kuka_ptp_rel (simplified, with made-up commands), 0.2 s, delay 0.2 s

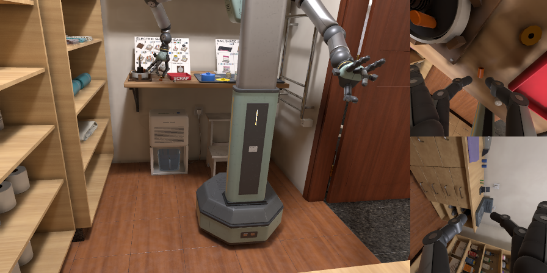R joints -42 24 -126 63 -4 -14 -58, -694 -149 1045, -92 25 -30, -32 -6 95, 44, tips 0 -31 145, 23 102 129, 0 30 147, -23 102 129. L joints 72 62 -105 84 -68 -10 -120, 434 490 907, -12 15 -98, 60 -78 -19, 24, tips 0 22 145, 23 -102 129, 0 -20 146, -23 -101 131. Torso joints 914. Base. Camera -1508 470 1220, 92 -14 -37, -14 -99 4

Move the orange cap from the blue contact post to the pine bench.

R: PTP_REL {A1 -0.09, A2 -0.12, A3 0.01, A4 -0.27, A5 0.05, A6 0.10, A7 0.00}
R: GRIP(44.1)
L: PTP_REL {A1 -0.71, A2 2.97, A3 -0.14, A4 6.01, A5 3.51, A6 -6.24, A7 2.34}
L: GRIP(24.8)
L: SET_thumb({thumb_x 0.0, thumb_y 1.1, thumb_z -0.1})
